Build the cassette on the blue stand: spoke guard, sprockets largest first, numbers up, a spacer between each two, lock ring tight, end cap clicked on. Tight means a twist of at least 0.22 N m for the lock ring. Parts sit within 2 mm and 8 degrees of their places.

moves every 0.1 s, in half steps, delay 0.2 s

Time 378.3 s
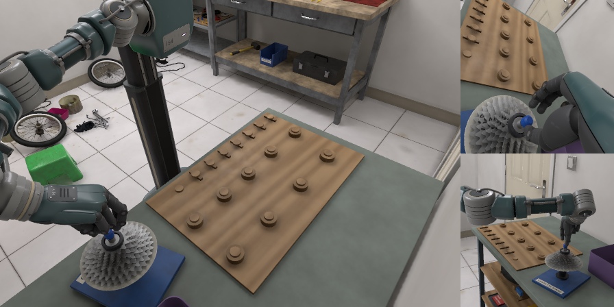C542 R436620335512599505592487538025t515527625i524567625m506567626r490540566l479539560e382578397

R495490503511502468500e513516496
R495492504512502470500
R495492504510502475500
R498494505507502483500
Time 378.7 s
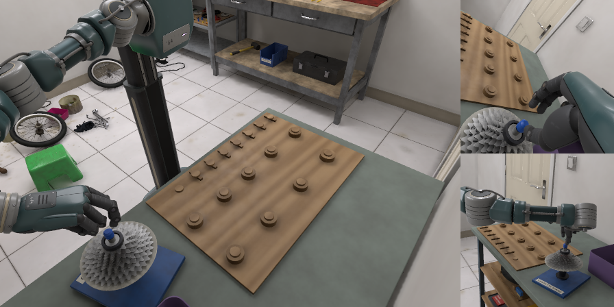C542 R436618335535593513586463534025t515527625i524567625m506567626r490540566l479539560e382578396

hold
R499498507501500497500
hold
hold
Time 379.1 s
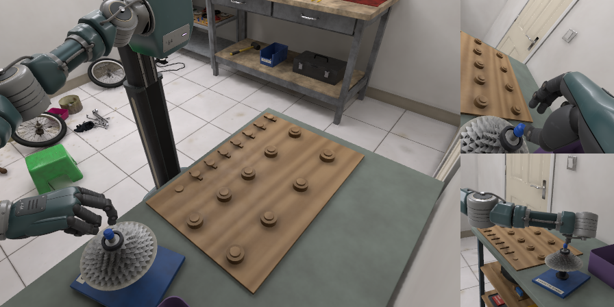C542 R436617335544588517582453531025t515527625i524567625m506567626r490540566l479539560e384580396

Rt504502500i500504501m500501500
Rt528515497i501523501m501512503r500499505l500500501
Rt547533485i503552491m500544502r498509535l500500514
Rt545550468i502559480m499563492r494552553l493522540
Rt519557457i501550472m498567474r492596529l481565536
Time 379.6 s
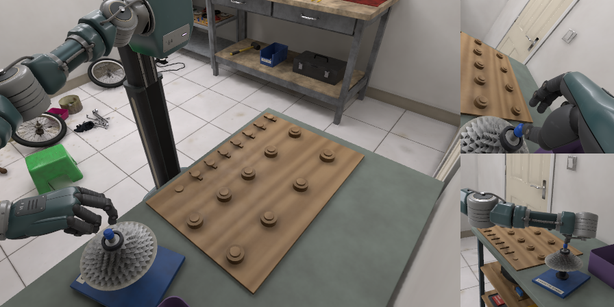C542 R436617335544588517582452531027t524530625i524574627m506570626r490540567l479539560e384580396

Rt495546464m498542476r495588499l479576512
Rt488527477l487558486
Rt490511492i500504496m500506494r500515489l497525484
Rt494503500m500503497r500507493l501510491
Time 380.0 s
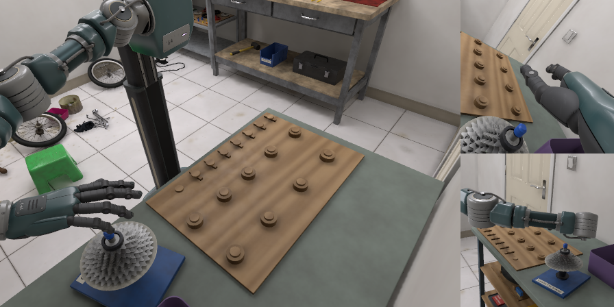C542 R436617335544588517582453531036t567593582i527640601m505647608r483625613l462596603e384580396

R504508509r500506494
R511524515t498500501i500500499
R518544520t499501499i500499500
R523562525
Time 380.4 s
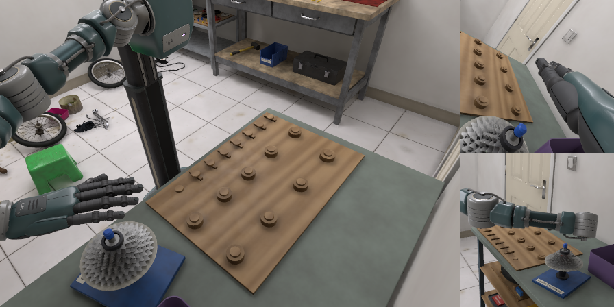C542 R436617335544588517582452531030t557603575i527644597m504653602r483642600l459622586e384581396

R525570524
R519570517498502501500t501500500
R511560513e513542498
R503546507t499500500e516544501
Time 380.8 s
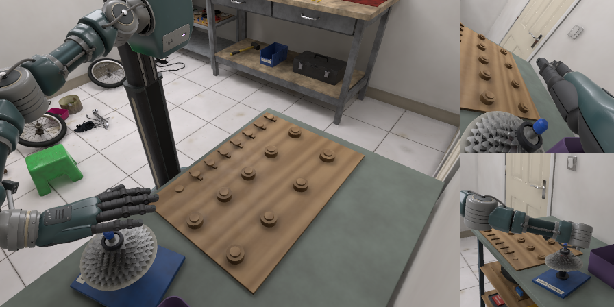C542 R441629339544588517582453532029t555604574i527643597m504654602r483644598l460623585e382583397

R499530507t497501500e515538499
R498516505
R499510507t499500500
R499506507t501499500
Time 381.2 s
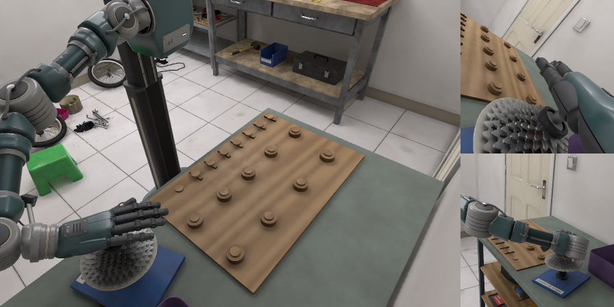C542 R442640340544588516583453531030t556604574i527643597m504654602r483644598l460623585e384589397

R499506507
R498508505e510520502
R500510504t501500500
R501514506
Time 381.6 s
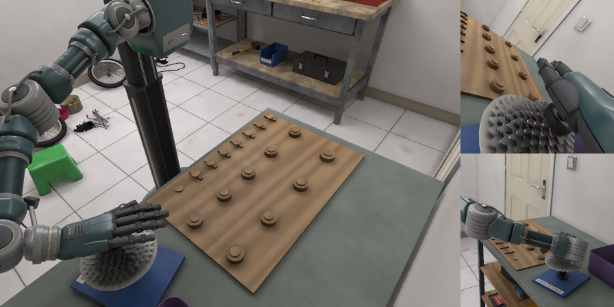C542 R442642340544588516583453531030t555604574i527643597m504654602r483644598l460623585e384591398

R499516507
R499520507e512524501
R499520507
R499520507
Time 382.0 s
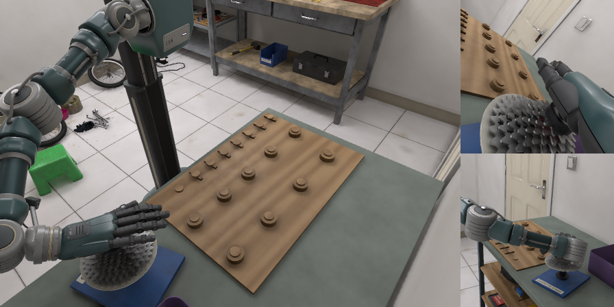C542 R442642340544588516583453531030t556604574i527643597m504654602r483644598l460623585e385593398

hold
hold
R499512507
R499502507
R500494504
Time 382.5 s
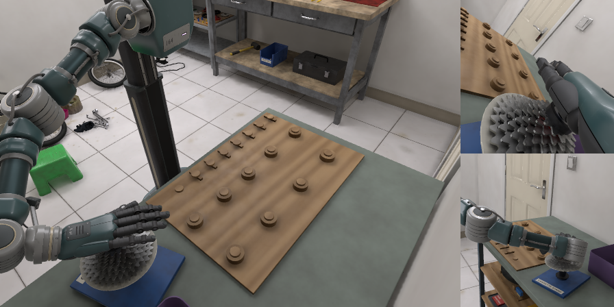C542 R442642340544589515583454532030t556604574i527643597m504654602r483644598l460623585e385594398

R500484504
R501462506
R499442507500500500500
R500430509494498512500
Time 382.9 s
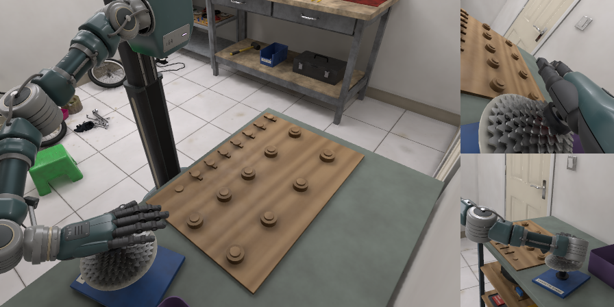C542 R442641340543589516583454531030t556604574i527643597m504654602r483644598l460623585e384593398

R502432508492498524500
R498438505488498530500
R494448501487496533500
R487454495487496533500
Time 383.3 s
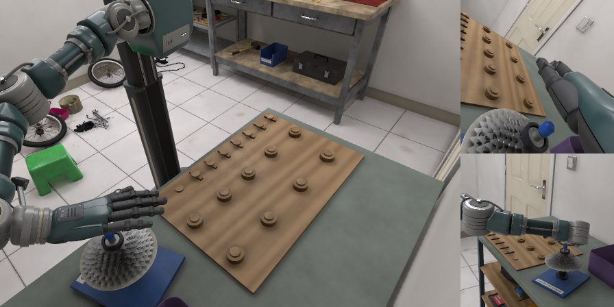C542 R442629340536592514586462533030t556604574i527643597m504654602r483644598l460623585e380584398

R482458491487498533500
R479462488488498530500
R480468490492498524500
R487482495496500515500
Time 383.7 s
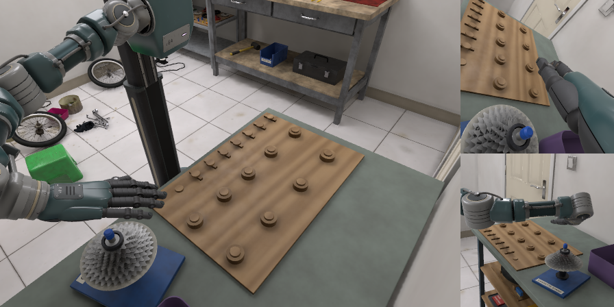C542 R439619338512599505591487538030t556604574i527643597m504654602r483644598l460623585e381580397

hold
R498498505498500501500
R498498505
hold
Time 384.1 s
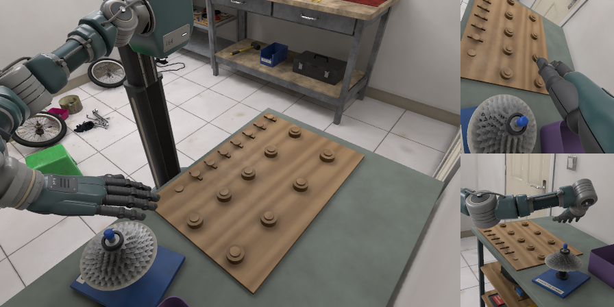C542 R436615335500600502592499539030t556604574i527643597m504654602r483644598l460623585e385580396

hold
Rt510492504i500496505m500497502r500499501
Rt523467520i499486514m501487511r500481515l501492508
Rt514438538i498472523m501471519r503429519l506460519
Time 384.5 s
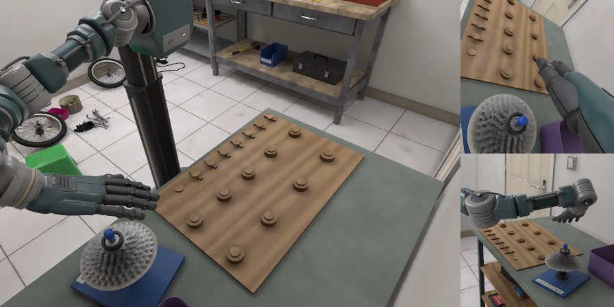C542 R436615335501600501592499539030t556604574i527643597m504653602r483644598l460623585e384580396

Rt480415544i498471520m502466518r507402485l515425502
Rt441415530i498481512m501468512r507425455l517429468
Rt450444512i499488506r504468451l505459459
Rt467472498m500491501l506491472
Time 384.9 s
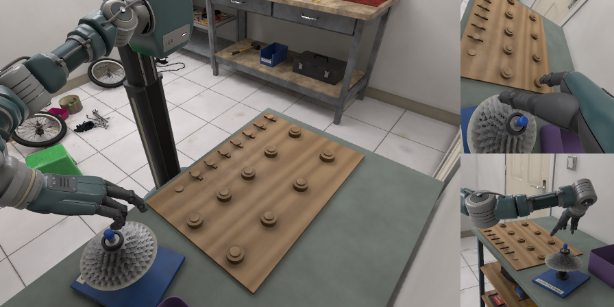C542 R436615335501600501592499539072t562530620i525614621m506620623r488554603l473561599e384580396

Rt487490497r500499492l504500493
Rt493503500i500494501m500496499l502501496
R498506505t497511501i500489501m500491500
R498514505t499514501i500485501m500487500
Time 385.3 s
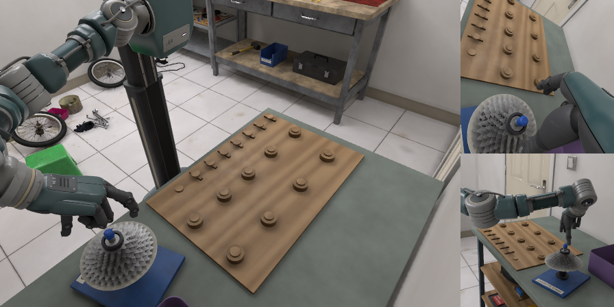C542 R436615335501600501592499539096t517488623i524605624m506606625r490540566l478538562e384580396

R500516504i500487500m500487500
R500516504i500488500m500488500
R500516504i500488500m500488500
R498516505t500502498i500488500m500488500
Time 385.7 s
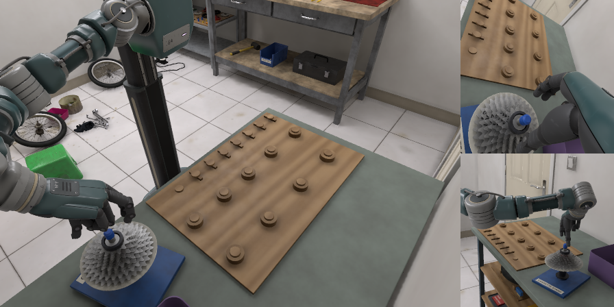C542 R436617335501600501592499539075t515502626i524590625m506593625r490540566l479539560e384580396

R500516504t500508499i500488500m500488500
R500516504t500512500i500488500m500488500
R500516504t500512500i500488500m500488500
R498514505t500512500i500487500m500488500
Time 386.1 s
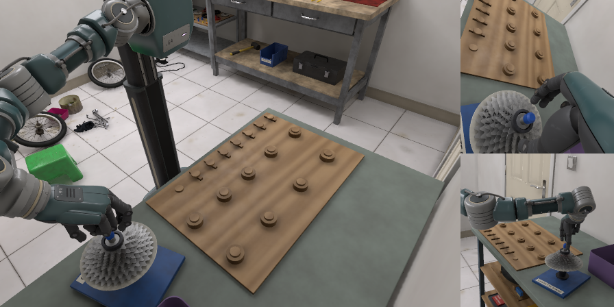C542 R436621335501600501592499539051t515509624i524573625m506576625r490540566l479539560e383581396

R500508504t500511500i500492500m500488500
Rt500511500i500494500m500490500
Rt500511500i500499500m500499500
Rt500511500m500502499
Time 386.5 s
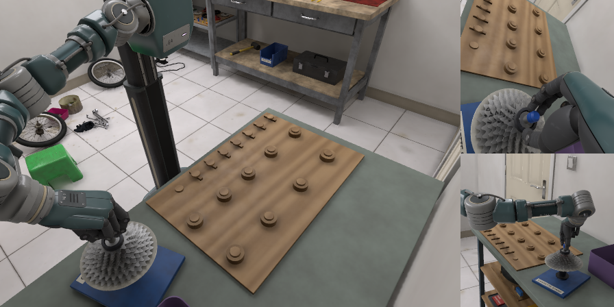C542 R436624335501600501592499539023t515523624i524560626m506562626r490540566l479539560e383582396

Rt500500499i499497499m500497499
Rt500502498i499494498m500493498r500500498l500500498
Rt501505497i498491497m500491497r500500497
Rt501509497i498491497m500491497r500500497l501500497
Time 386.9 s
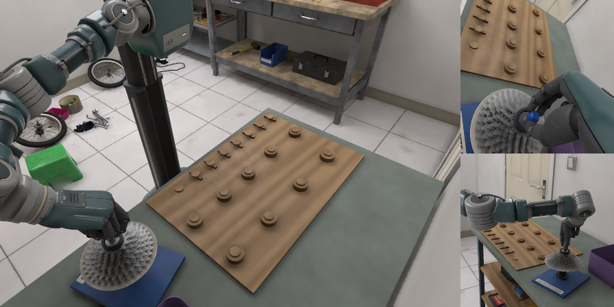C542 R436624335501600501592499539014t515532624i524559626m506561626r490540566l479539560e383582396

Rr500500497
Rr500500497l501501498
Rm499493497r500500497l500500498
Rr500500497l500500498
Rl500500498
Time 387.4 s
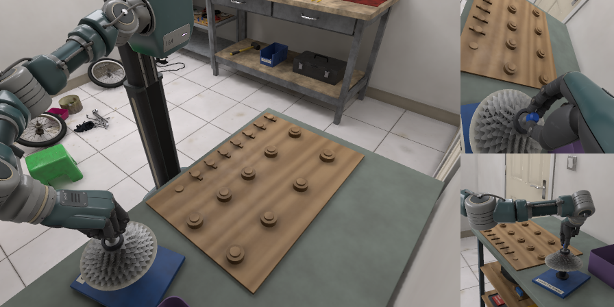C542 R437624336501600501592499539010t516534623i524557625m507559625r490540562l479539556e383582396

Rr500501497l500501498
Rl500501498
Rl500501498
Rr500501499
Rl500501499
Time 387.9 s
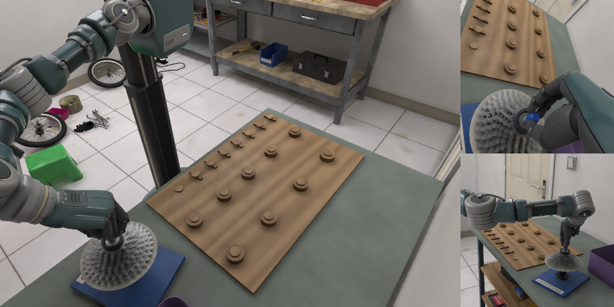C542 R437624336501600501592499539009t516534623i523557625m506559625r490541557l478541552e383582396

R495496503r500501499
R495494503t500506498r499501499
Rr499502499
R495494504
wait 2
R498498505500500500500
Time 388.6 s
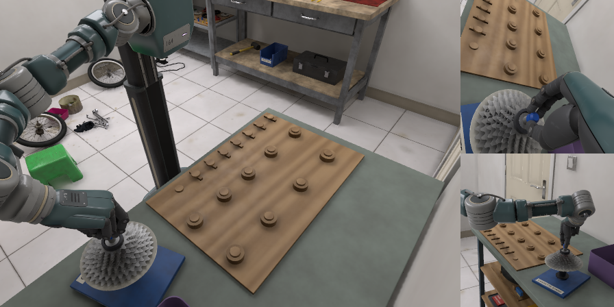C542 R437624336501600501592499539009t515534623i523557625m506559625r490543556l478542551e383582396

hold
hold
Ri499494498
R498498505
hold
R498498505
Rt500508498
hold
R498498505
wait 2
Ri499495498m500494497
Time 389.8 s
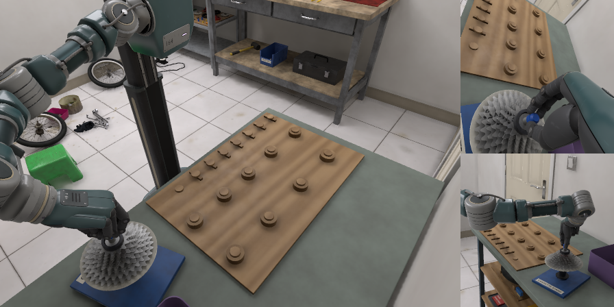C542 R437624336501600501592499539009t515533623i523556625m506558625r490543556l478542551e383582396

R495496504500498500500t500504499i500498499m500497499
R494496501500496500500t500499500i500501500m500501500
R494496501498494501500
R495498504t500498500i499501500m500501500
R497500504500498500500t500497500i499501499m500501499
R497498504t500496500i500502499m500502499
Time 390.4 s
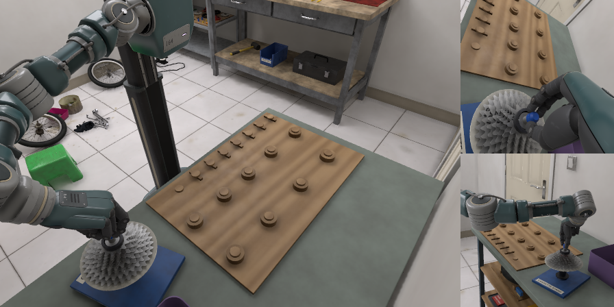C542 R436624335500600501591499542013t515532623i524559626m506560626r490543556l478542551e385583396

Rt500490501i500512499m500511499r500499502l500500502
Rt500488501i500517499m500515499r500498506l501498505
Rt500492501i500514500r500499504l501497505
R501498506i500504500m500504500r501497504l501498505
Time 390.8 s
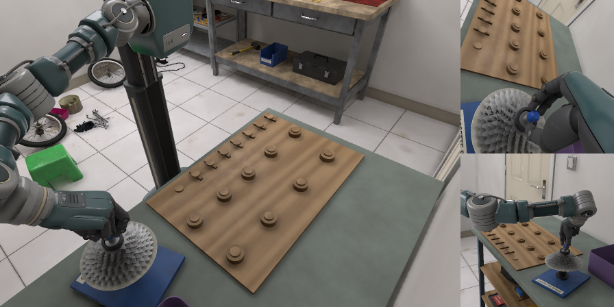C542 R436624335500600502591499542022t515527623i524564625m506565625r490543556l478542551e385583396

Rt500499501i500500501r500498504l500500503
R498482505t501493501i500504501m500505501l500500502
R495460504t501488500i500511500m500511500r500500502l500500502
R484438499t500487500i500512500m500513500r500501502
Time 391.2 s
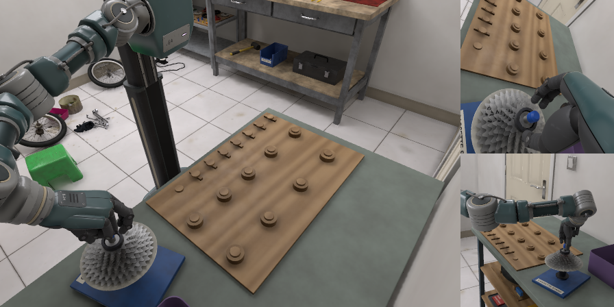C542 R436624335500600502591499543042t514519624i524576625m506576625r490539562l478539558e385583396

R467428491l501500501
R450430484
R438440481498498501500
R444454485
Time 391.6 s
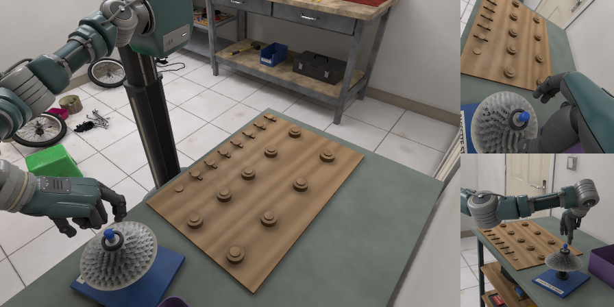C542 R433613334501600501591499542068t515506625i524588625m506589625r490540565l478539560e387581395

R458466491500500500500
R476480496
R490492503
R496498506
